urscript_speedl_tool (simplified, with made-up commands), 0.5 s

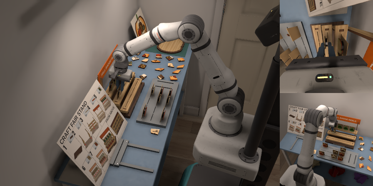R -111 1077 1296, -7 100 4, -96 -8 27, 12. Camera 2010, 0 65 76, 100 1 0

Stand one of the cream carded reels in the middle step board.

speedl(in_tool([0.000, 0.000, 0.007, 0.00, 0.00, 0.02]), a=5)
rq_move(196)
